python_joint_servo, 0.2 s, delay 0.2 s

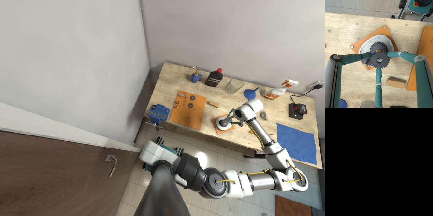R joints 74 65 -80 118 81 -90 -22, 502 -320 134, 0 0 -100, 26 97 -1, 46, tips 0 -26 198, 26 16 199, -27 15 199. Torso joints 497. Base. Camera 26 15 1097, 32 17 -93, 46 -89 -1
arm.servo_j([1.285, 1.128, -1.394, 2.060, 1.419, -1.563, -0.389])
arm.gripper.move(0.046)
arm.move_thumb(0.000, -0.026, 0.198)
arm.move_index(0.026, 0.016, 0.199)
arm.move_middle(-0.027, 0.015, 0.199)
torso.move(0.497)
base.move(0.000, 0.000, 0.000)

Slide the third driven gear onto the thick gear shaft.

arm.servo_j([1.260, 1.137, -1.404, 2.055, 1.394, -1.528, -0.436])
arm.gripper.move(0.031)
arm.move_thumb(0.000, -0.014, 0.195)
arm.move_index(0.007, 0.007, 0.194)
arm.move_middle(-0.009, 0.007, 0.194)
